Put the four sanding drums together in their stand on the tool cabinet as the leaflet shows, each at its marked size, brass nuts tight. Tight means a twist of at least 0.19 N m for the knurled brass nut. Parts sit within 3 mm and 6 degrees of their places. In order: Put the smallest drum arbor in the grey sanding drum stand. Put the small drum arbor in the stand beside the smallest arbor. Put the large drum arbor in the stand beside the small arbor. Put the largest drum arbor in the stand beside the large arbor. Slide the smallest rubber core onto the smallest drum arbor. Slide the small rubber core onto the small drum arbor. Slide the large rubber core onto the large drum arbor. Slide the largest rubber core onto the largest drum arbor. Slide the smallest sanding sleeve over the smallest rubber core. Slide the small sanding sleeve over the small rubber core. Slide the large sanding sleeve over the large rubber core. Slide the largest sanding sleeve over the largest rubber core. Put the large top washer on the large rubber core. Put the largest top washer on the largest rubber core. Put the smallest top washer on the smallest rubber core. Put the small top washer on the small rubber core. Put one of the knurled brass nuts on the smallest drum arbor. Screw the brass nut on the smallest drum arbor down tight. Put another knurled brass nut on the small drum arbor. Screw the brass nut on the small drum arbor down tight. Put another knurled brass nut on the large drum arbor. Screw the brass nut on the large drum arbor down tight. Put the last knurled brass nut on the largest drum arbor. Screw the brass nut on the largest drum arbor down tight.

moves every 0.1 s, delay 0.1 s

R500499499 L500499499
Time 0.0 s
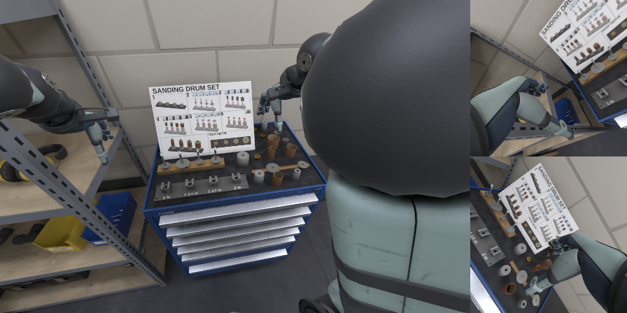C543 R522565355500600501460499591080t513490603i518589604m503590605r489590602e520510268 L423570328500600499541499409081t513510603i518411604m503411605r489410602e425513236

hold
Ri501500500r500491501
Rm501500500r500464495
Ri502500500m502500500r502446473
Rr502456456
Rr502480460
Rr501497478
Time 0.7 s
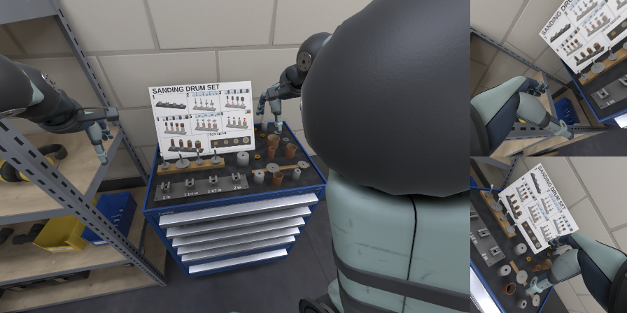C544 R522565355500600501459499591080t513490603i520589604m505590605r491537578e520510268 L423570328500600499541499409081t513510603i518411604m503411605r489410602e425513236

hold
Ri500499501r500500497 L501500498
R496498496500499500500t500503501i500494501m500496500r500500499 L500500490
R489496493500497500500t500507501i500490501m500493500 L499499477
R480501489500495500500t500510501i500489500m500490500e500498491 L497499463
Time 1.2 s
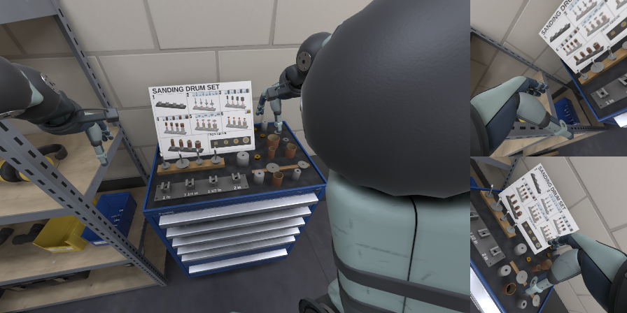C544 R521564354500600501459499591080t513490603i520587605m505589605r492534556e520510267 L423571327500600499541499409081t513510603i518411604m503411605r489410602e424513235

R474511486500493500500t500511500m500489500e502497489 L496500454e478500464
R471521484500492500500t500511500i500494499m500489500e502498490 L496500450e469508464
R469527485500490500500t500511500i500493500m500489500e500499494 L497500449500500500500e465514465
R470531486500489500500t500506500i500495500m500495500e498500499 L497501453500500500500e467518469
R473533488500490500500t500505500i500495500m500495500e500500503 L497500458e471519475
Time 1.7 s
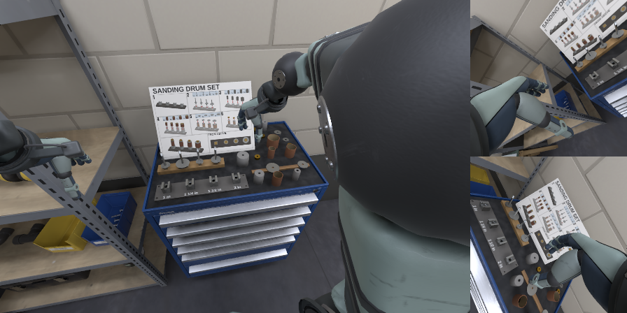C543 R508572348500600500447500585054t513506604i520572605m505573605r492534556e521509263 L421570304500600500541500409081t513510603i518411604m503411605r489410602e411515216

R478531490500492500500t500501500i500499500m500499500e505499506 L498500466e477517482
R484527491500493500500t500512499i500494500m500494499r500500499e510498509 L500500474e486512486
R490523493500494500500t500501500i500498500m500498500r500500499e511498510 L501499483
R495519496500496501500t500505500i500497500m500497500e506500511 L502499493500500500500
R499512498t500497500i500501500m500500501r500500501e501501508
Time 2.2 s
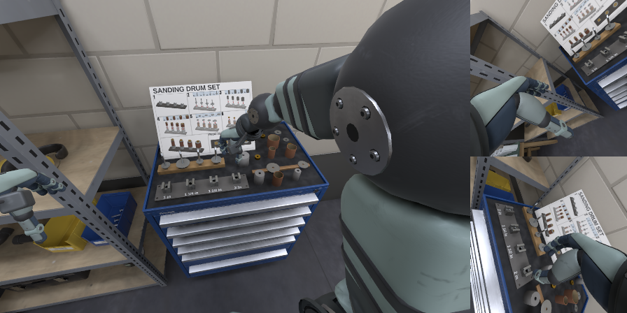C543 R496589343500600500434500575039t513514604i520566605m505566605r492534555e524509267 L420571287500600500541500409081t513510603i518411604m503411605r489410602e401523205

R500505499r500500501e499501504
Re500500502
hold
hold
hold
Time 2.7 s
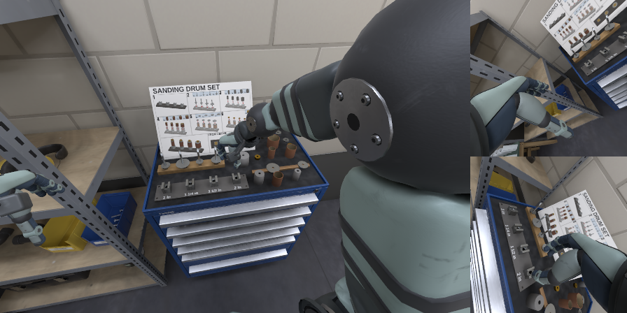C543 R495592343500600500433500574041t513512604i520567605m505566606r492534556e524509268 L420571287500600500540500409081t513510603i518411604m503411605r489410602e401523205

hold
R503499499 L502498499
hold
L502499498
hold
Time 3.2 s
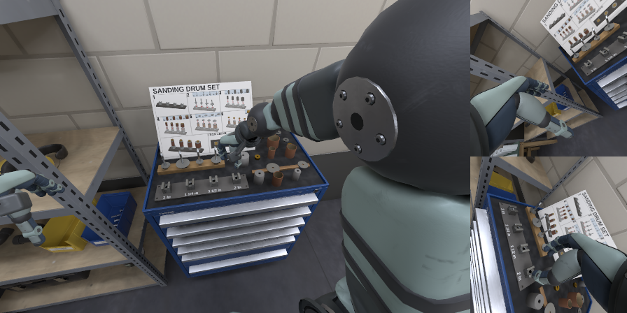C543 R496592342500600500433500574042t513512604i520567605m505566606r492534556e524509267 L420571287500600500540500409081t513510603i518411604m503411605r489410602e401522205

hold
B500499502
B503491511
B508478526
B514464543
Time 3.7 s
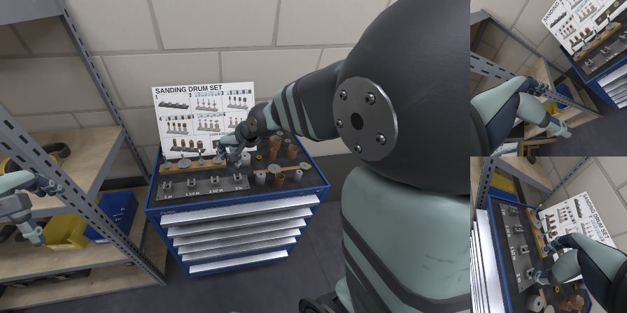C543 R496591343500600501433500574042t513512604i520567605m505566606r492534556e526509270 L421571287500600501540501409081t513510603i518411604m503411605r489410602e403522207

B518454555
B521449561
B521448562
B519452557
B515461547
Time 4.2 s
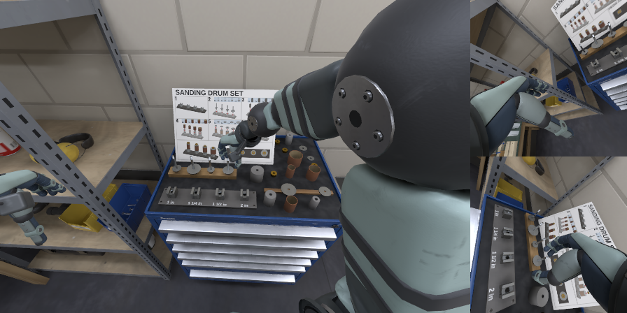C544 R495592343499600500433500574042t513512604i520567605m505566606r492534556e522509265 L420570287500600500540500409081t513510603i518411604m503411605r489410602e397522205

B510474533
B505488516
hold
hold
hold
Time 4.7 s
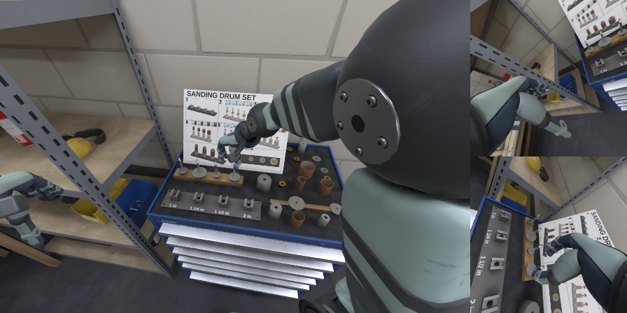C544 R495592342500600500433500574042t513512604i520567605m505566606r492534556e524508267 L420571286500600500541500409081t513510603i518411604m503411605r489410602e401523204

R502500501500500500500
hold
hold
hold
hold
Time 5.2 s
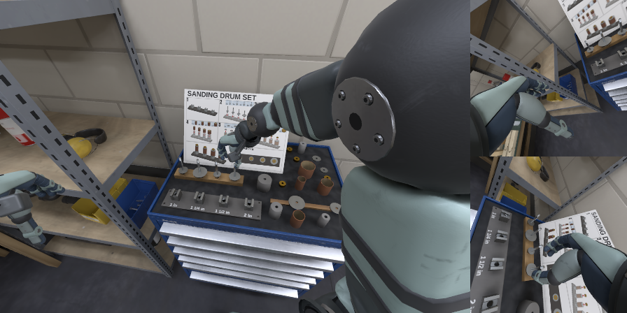C544 R496592343500600500433500574042t513512604i520567605m505566606r492534556e524509267 L420571286500600500540500409081t513510603i518411604m503411605r489410602e401522204

R495492505500506500500
R491488513500512500500e494502499
R488496518500515500500e494503505
R487506520500517500500e492506512
R487512518501517500500e489507514
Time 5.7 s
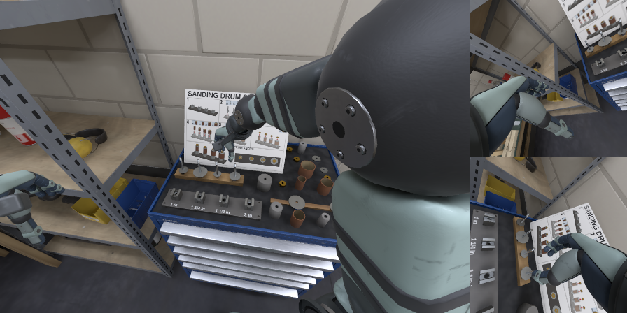C543 R490590350500600500451500587042t513512604i520567605m505566606r492534556e521510270 L420571287500600500540500409081t513510603i518411604m503411605r489410602e401522205

R489515515501517500500e488508514
R491517513501517500500e488510515
R492518512501517500500e489511516
R493519510500517500500e489512517
R494521509500517500500e488513517
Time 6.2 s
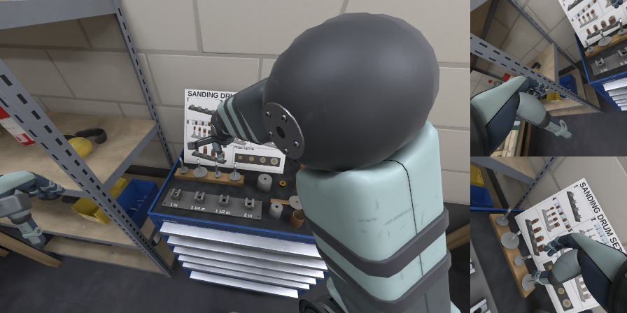C543 R485599357500600500478500598042t513512604i520567605m505566606r492534556e517514276 L420571286500600500540500409081t513510603i518411604m503411605r489410602e401523204

R495523508501517500500e488515518
R496524506501517500500e489516519
R498525504500517500500e490518521
R499526503500516500500e492519523
R500524502500513500500e494518522
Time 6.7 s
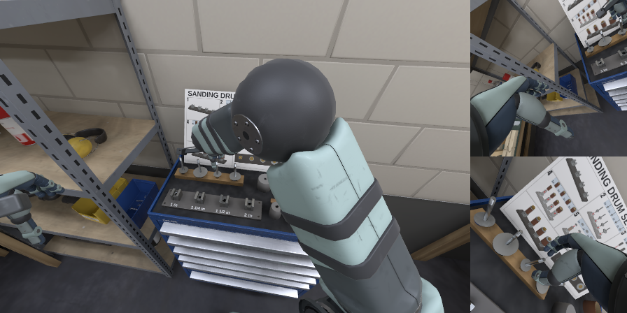C543 R482612361500600500511500599042t513512604i520567605m505566606r492534556e511522285 L421571286500600500540500409081t513510603i518411604m503411605r489410602e401522204

R501519501500510500500e496515517
R502510500e498510510
R502503499e499504504
Re499501501
hold
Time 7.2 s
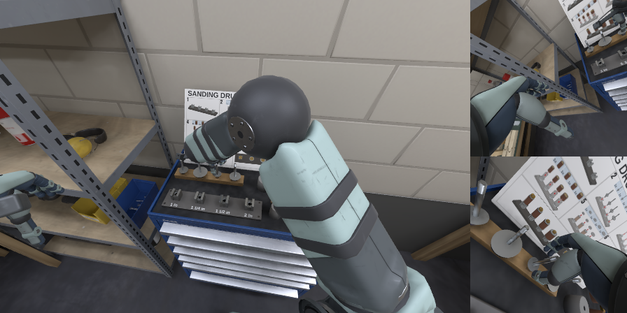C543 R482619362500600500522500597042t513512604i520567605m505566606r492534556e509528292 L421571286500600500540500409081t513510603i518411604m503411605r489410602e401522204

R501500499
R501506500501500500500e501505507
R502512500e503509513
R503514500e500510511
R502514499501500500500e496509507
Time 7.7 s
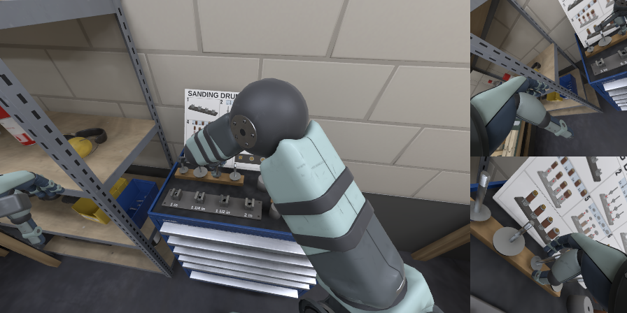C543 R482623362500600501522499597042t513512604i520567605m505566606r492534556e510529295 L421571286500600500540500409081t513510603i518411604m503411605r489410602e401522204

R502512498e495509506
R501508498501500500500e496507504
R501504499e497505503
Re499503502
hold
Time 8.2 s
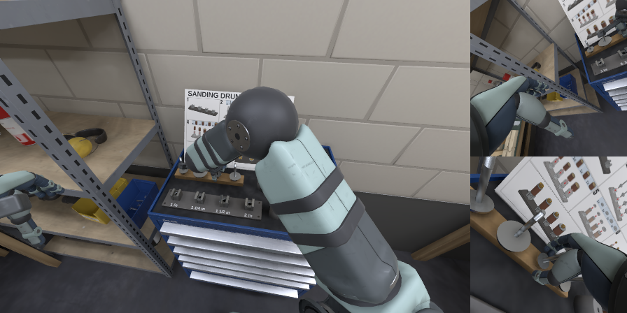C543 R482628362500600502523498597042t513512604i520567605m505566606r492534556e509532297 L421571286500600500540500409081t513510603i518411604m503411605r489410602e401523204

hold
Rt500502500i500498500m500497499
Rt500505500i500495500m500494499
hold
Rt500504500i500495500m500495500
Rt500504500i500495500m500496500
